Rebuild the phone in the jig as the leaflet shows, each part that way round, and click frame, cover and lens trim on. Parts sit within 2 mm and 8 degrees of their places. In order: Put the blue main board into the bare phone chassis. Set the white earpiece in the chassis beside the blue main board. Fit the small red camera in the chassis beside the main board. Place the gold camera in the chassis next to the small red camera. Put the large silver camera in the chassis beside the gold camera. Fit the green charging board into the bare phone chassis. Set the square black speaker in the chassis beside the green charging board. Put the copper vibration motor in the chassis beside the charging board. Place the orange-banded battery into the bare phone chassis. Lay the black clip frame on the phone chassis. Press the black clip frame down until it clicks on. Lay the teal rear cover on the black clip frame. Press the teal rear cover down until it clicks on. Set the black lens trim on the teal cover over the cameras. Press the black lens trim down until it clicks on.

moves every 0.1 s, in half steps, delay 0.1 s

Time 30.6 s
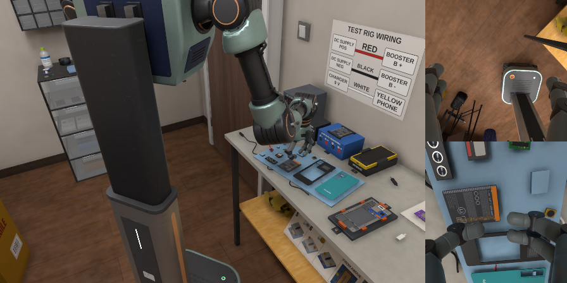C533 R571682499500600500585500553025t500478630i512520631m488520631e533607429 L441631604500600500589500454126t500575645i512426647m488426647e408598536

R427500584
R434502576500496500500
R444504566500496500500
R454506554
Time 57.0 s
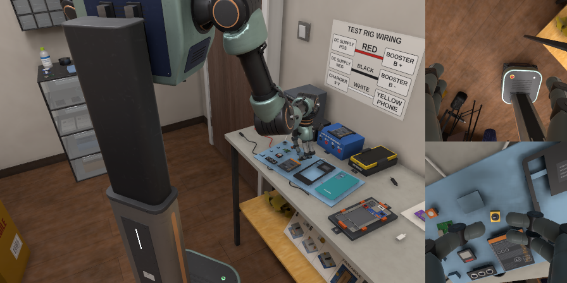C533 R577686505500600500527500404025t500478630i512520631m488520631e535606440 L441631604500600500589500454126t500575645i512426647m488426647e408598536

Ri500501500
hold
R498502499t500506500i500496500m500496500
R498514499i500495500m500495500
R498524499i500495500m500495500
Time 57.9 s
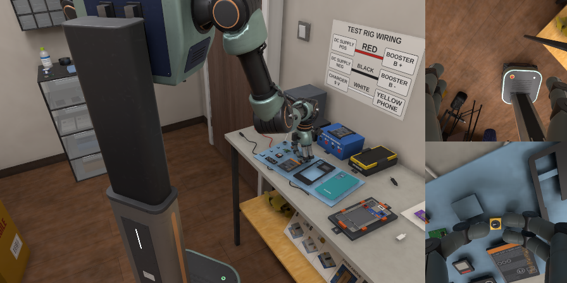C533 R577691505500600499527500404012t500484630i512514631m488514631e534606443 L441632604500600500589500454126t500575645i512426647m488426647e408598536

Rt500504500i500495500m500495500
Rt500504500i500495500m500495500
Rt500504500i500495500m500495500
Rt500504500i500496500m500495500
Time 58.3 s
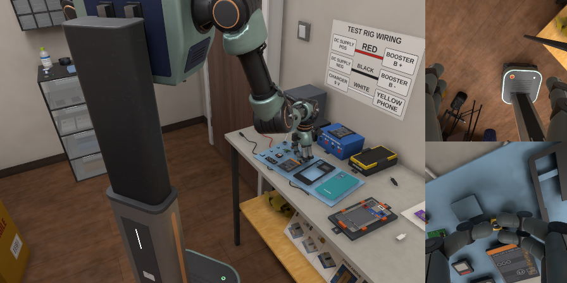C533 R577691505500600500527500404002t500488630i512508631m488508631e534606443 L441631604500600500589500454126t500575645i512426647m488426647e408598536

Rt500504500i500497500
Rt500505500
Rt500501499i500498499m500498499
Rt500502498i500497499m500497499
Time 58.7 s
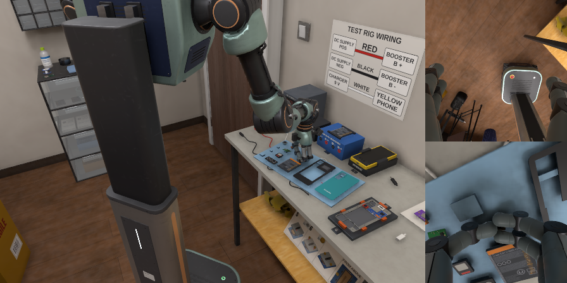C533 R577691505500600500527500404000t500493630i512504631m488504631e534606443 L441632604500600500589500454126t500575645i512426647m488426647e408598536

Ri500498499m500498499
Rt500503499i500498499m500498499
R498494499t500501499i500499499m500500499
R498490499
R498484499i500499500
R499480497m500499500
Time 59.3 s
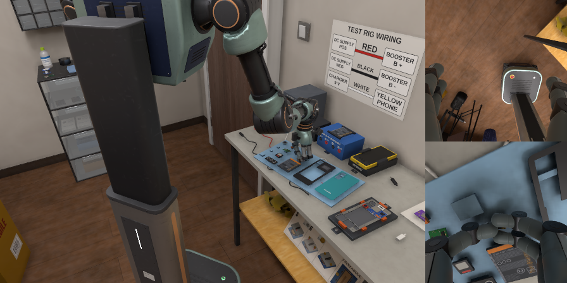C533 R577691505500600500527500404000t500493629i512503630m488503630e534606442 L441632604500600500589500454126t500575645i512426647m488426647e408598536

R499478497
R498482499
R498488499
hold
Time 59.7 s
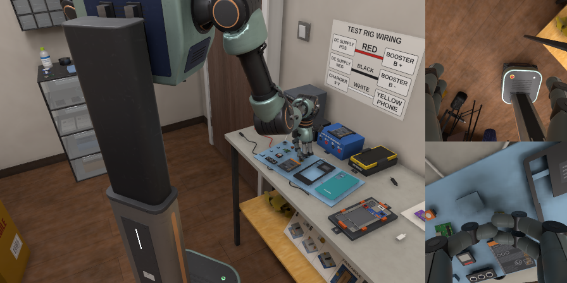C533 R577687505500600500527500404000t500493629i512503630m488503630e534606441 L441631604500600500589500454126t500575645i512426647m488426647e408598536

hold
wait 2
R498496499497500498500
R498494499492500497500t500497500i500504500m500504500
R498494499489500498500t500491501i500511500m500511500
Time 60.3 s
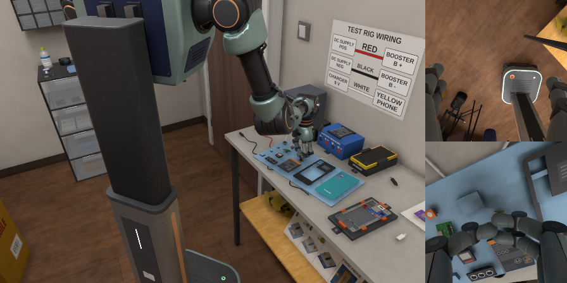C533 R577686505501600499527499404000t500493629i512503630m488503630e534607441 L441631604500600500589500454126t500575645i512426647m488426647e408598536

R500496500492500497500t500488501i500515500m500515500
Rt500490501i500513501m500513501
R498500499498500499500t500494500
Ri500503500m500503500
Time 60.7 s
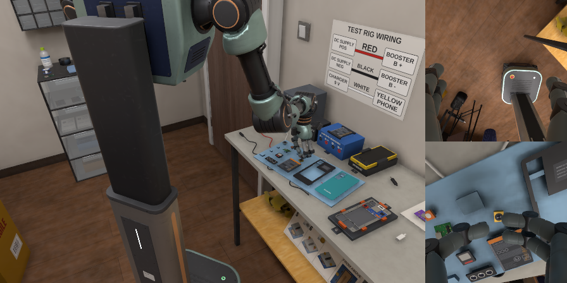C533 R577686505502600494527493404017t500482630i512516630m488516630e534607444 L441632604500600500589500454126t500575645i512426647m488426647e408598536

hold
hold
hold
R500508493
R501518488500502500500
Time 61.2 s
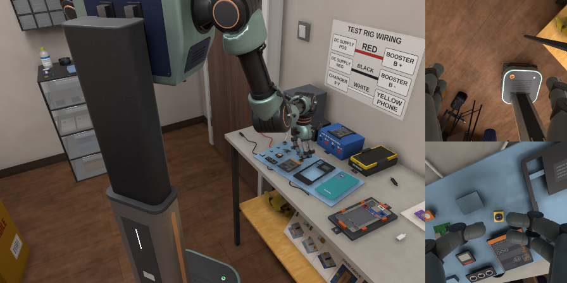C533 R577686505502600493527493404023t500479630i512519631m488519630e534607444 L441632604500600500589500454126t500575645i512426647m488426647e408598536

R501522488
R502518494
R499512497
R500506500
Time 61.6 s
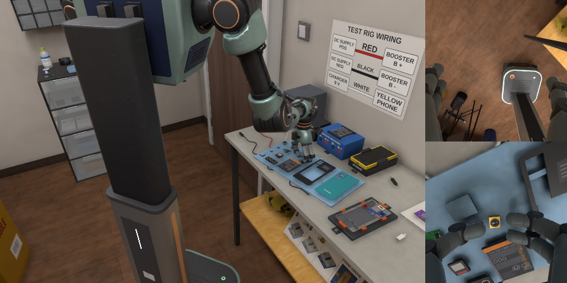C533 R577691503502600493526493404023t500479630i512519631m488519630e534606444 L441631604500600500589500454126t500575645i512426647m488426647e408598536

hold
R498500499
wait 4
Rt500507500i500495500m500495500
hold
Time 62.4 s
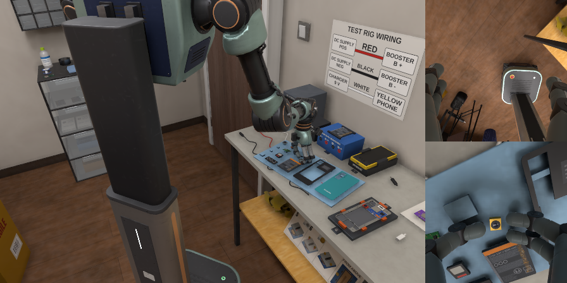C533 R577691503502600493526493404023t500479630i512519631m488519630e534606445 L441631604500600500589500454126t500575645i512426647m488426647e408598536

Ri500495500m500495500
Rt500503500i500495500m500495500
Rt500502500i500495500m500495500
Rt500503500i500495500m500495500
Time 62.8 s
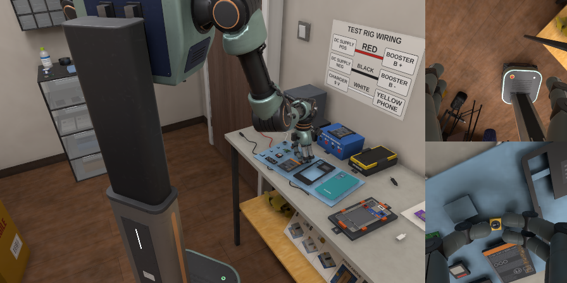C533 R577691503502600493526493404010t500486630i512513631m488513631e534606445 L441632604500600500589500454126t500575645i512426647m488426647e408598536

Rt500504500i500495500m500495500
Rt500504500i500495500m500495500
Rt500504500i500495500m500495500
Rt500504500
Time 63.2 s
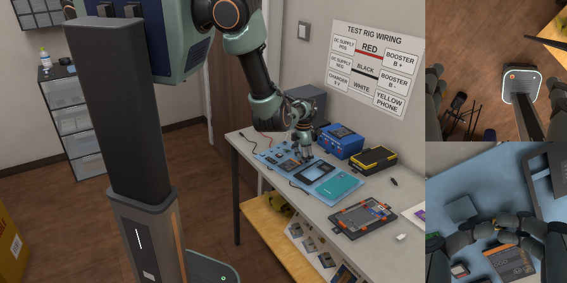C533 R577691503502600493526493404000t500490630i512507631m488508631e534606445 L441632604500600500589500454126t500575645i512426647m488426647e408598536

Rt500501499i500499499m500499499
Rt500503498i500497499m500497499
Ri500497499m500497499
hold
Rt500501500i500499500m500499500
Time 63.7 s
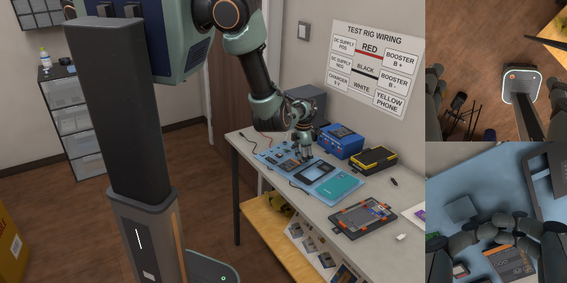C533 R577691503502600493526493404000t500494629i512503630m488503630e534606445 L441632604500600500589500454126t500575645i512426647m488426647e408598536

hold
Rt500501499
hold
R499496497
R499492497
R498486499
R498482499
R498480499
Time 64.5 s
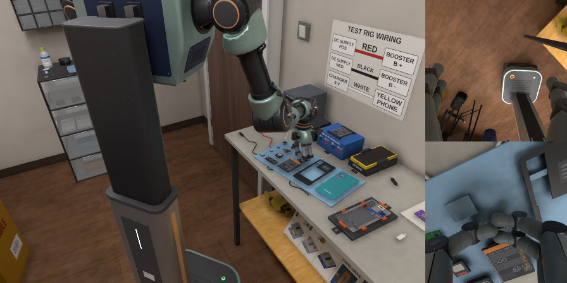C533 R577690503502600493526493404000t500493629i512503630m488503630e534606444 L441632604500600500589500454126t500575645i512426647m488426647e408598536

R499480497
R499484497
hold
hold
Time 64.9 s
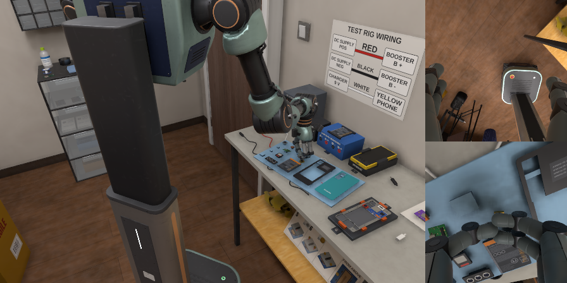C533 R577687503502600493526493404000t500493629i512503630m488503630e534607443 L441631604500600500589500454126t500575645i512426647m488426647e408598536

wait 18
Rt500500499i500501500m500500499
Rt500494500i500507500m500507500
Rt500487501i500514500m500514500
Rt500485502i500516500m500517501
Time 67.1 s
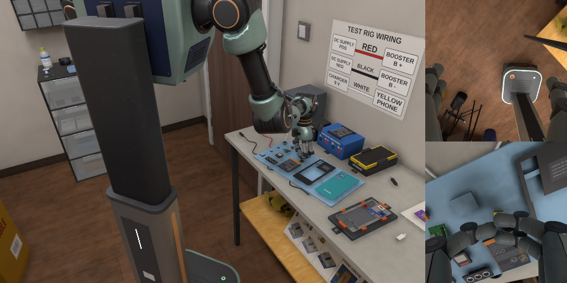C533 R577687503502600493526493404000t500490629i512507630m488507630e534607443 L441632604500600500589500454126t500575645i512426647m488426647e408598536

Ri500512500
Rt500495500
hold
hold
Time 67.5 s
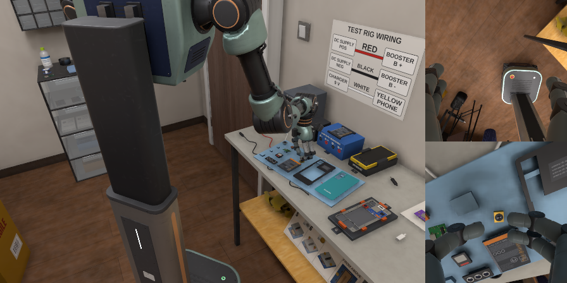C533 R577687503502600493526493404026t500477630i512521630m488521631e534607443 L441632604500600500589500454126t500575645i512426647m488426647e408598536

hold
hold
R498496499
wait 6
R498496499500494500500t500505499i500497500m500496499
R498494499500486500500t500506499i500495500m500495499
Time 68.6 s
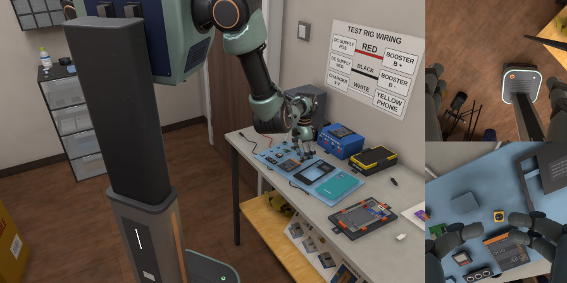C533 R577686503502600493526493404027t500477630i512521630m488522631e534607443 L441631604500600500589500454126t500575645i512426647m488426647e408598536

R499494497500476500500t500505500m500495500
R499496497500466500500t500504499i500497499m500497499
R499498497502454501500t500501500i500499500m500499500
R498498499502446501500t500502498i500496498m500496498
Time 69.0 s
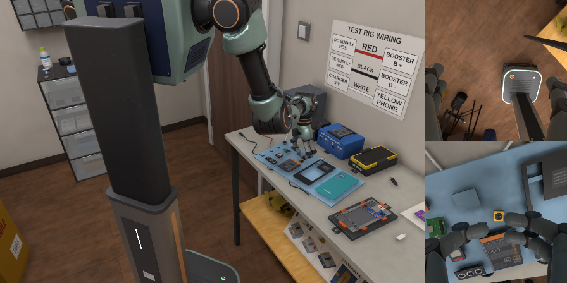C533 R577686503503600493542492409016t500483629i512517630m488517630e534607442 L441632604500600500589500454126t500575645i512426647m488426647e408598536

R499498497502438501500t500508495i500491496m500491496
R499498497502436501500t500499501i500500501m500500501
R501498496502432501500
R499498497502434501500
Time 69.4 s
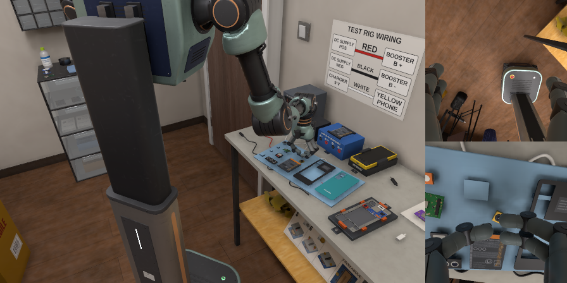C533 R577686503504600496575494434006t500488626i512511628m488511628e533607440 L441632604500600500589500454126t500575645i512426647m488426647e408598536

R499498497502434501500
R499498497500434500500m500501500
R499498497500434500500
R499498497501434503500
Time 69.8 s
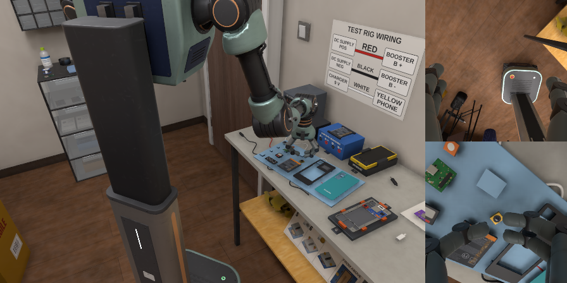C533 R578686503505600499597495477015t500483629i512515631m488515631e533607438 L441631604500600500589500454126t500575645i512426647m488426647e408598536

R499498497501434503500
R499498497499432502500
R499498497500432500500
R499498497500434500500
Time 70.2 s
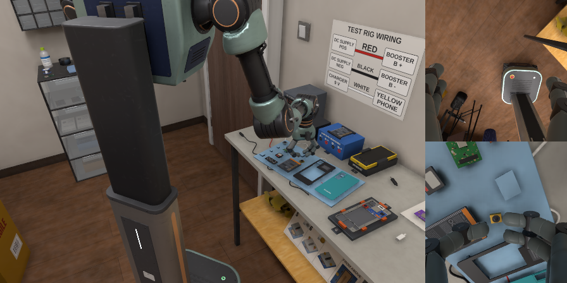C533 R578686503504600501597496523015t500483630i512515631m488516631e534607437 L441631604500600500589500454126t500575645i512426647m488426647e408598536

R499498497499434502500
R499498497499432502500
R499498497499434502500
R499498497499434502500
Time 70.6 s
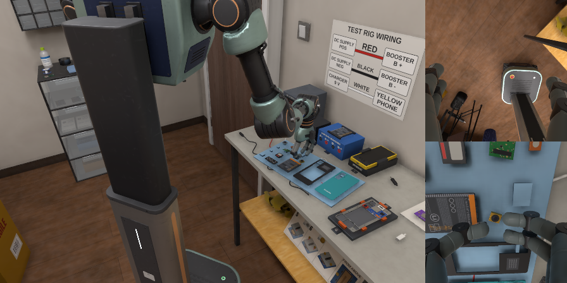C533 R578686503502600502576497565015t500483630i512515631m488516631e535607437 L441631604500600500589500454126t500575645i512426647m488426647e408598536

R501498498499434502500
R498498499498434499500
R498498499498434499500
R498498499499434502500
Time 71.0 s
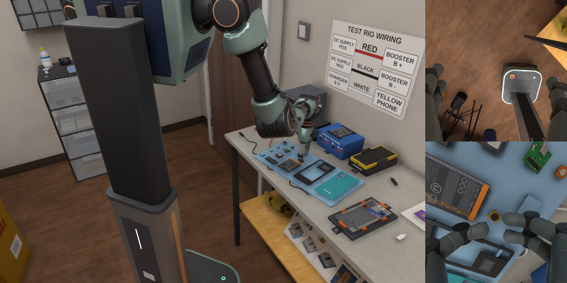C533 R578686502501600501537498593015t500483630i512515631m488516631e535606437 L441631604500600500589500454126t500575645i512426647m488426647e408598536

R499498497499436502500
R499498497498442499500
R499500497498452499500
R498500499500464500500
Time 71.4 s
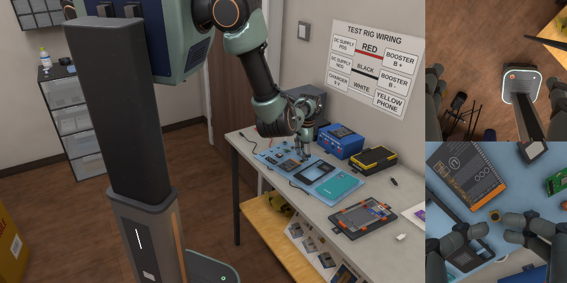C533 R578686502500600500493500600015t500483630i512515631m488516631e535606437 L441632604500600500589500454126t500575645i512426647m488426647e408598536

R498500499500474500500
R498500499500484500500
hold
hold
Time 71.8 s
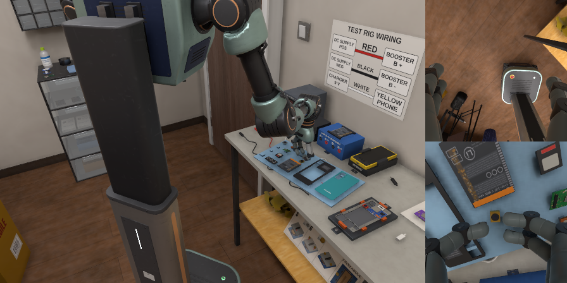C533 R578686502500600500473500596015t500483630i512515631m488516631e535606438 L441631604500600500589500454126t500575645i512426647m488426647e408598536

R499498497
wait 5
R499500497
hold
hold
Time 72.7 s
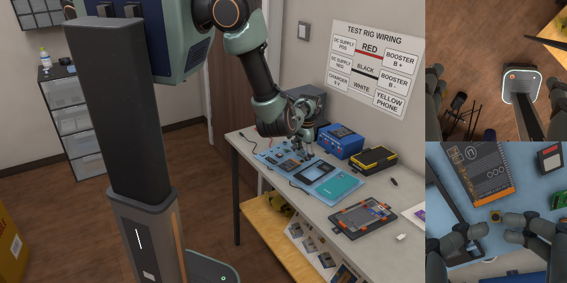C533 R578686502500600500473500596015t500483630i512515631m488516631e535606438 L441632604500600500589500454126t500575645i512426647m488426647e408598536

hold
R498508499
R498518499
R498522499
R500520500
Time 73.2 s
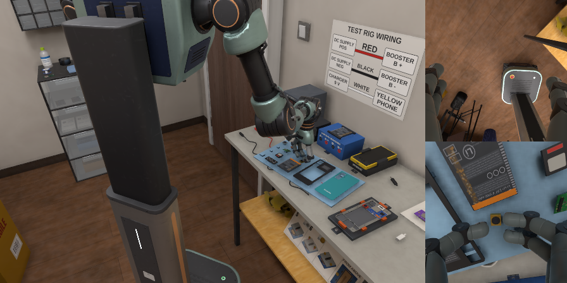C533 R578689502500600500473500596015t500483630i512515631m488516631e535606439 L441631604500600500589500454126t500575645i512426647m488426647e408598536

R500514500
R498506499
R499502497
hold
